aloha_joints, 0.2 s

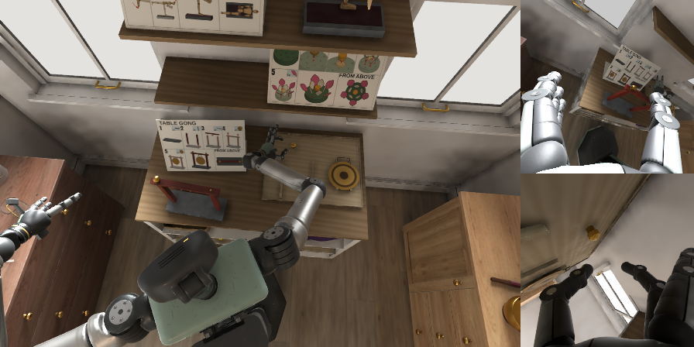R joints 40 50 -66 83 -9 -97 66, 585 -532 108, 24 -88 -40, 88 1 48, 42, tips 0 -31 145, 23 101 130, 0 29 146, -23 102 129. L joints 70 95 -41 118 -58 23 -147, 522 363 505, 64 -51 -58, -31 -86 42, 126, tips 0 76 145, 23 -74 147, 0 -74 147, -23 -74 147. Torso joints 814. Base. Camera -47 -120 1479, 36 -16 -92, -42 -91 0
[1.228, 1.660, -0.713, 2.062, -1.015, 0.410, -2.570, 1.00, 0.000, 0.076, 0.145, 0.023, -0.074, 0.147, 0.000, -0.074, 0.147, -0.023, -0.074, 0.147, 0.695, 0.868, -1.159, 1.452, -0.157, -1.689, 1.150, 0.33, 0.000, -0.031, 0.145, 0.023, 0.101, 0.130, 0.000, 0.029, 0.146, -0.023, 0.102, 0.129, 0.814, 0.000, 0.000, 0.000]

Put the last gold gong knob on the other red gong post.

[1.228, 1.661, -0.714, 2.062, -1.014, 0.410, -2.570, 1.00, 0.000, 0.076, 0.145, 0.023, -0.074, 0.147, 0.000, -0.074, 0.147, -0.023, -0.074, 0.147, 0.615, 0.742, -0.811, 1.281, -0.194, -1.682, 0.951, 0.33, 0.000, -0.031, 0.144, 0.023, 0.102, 0.130, 0.000, 0.029, 0.146, -0.023, 0.102, 0.130, 0.814, 0.000, 0.000, 0.000]
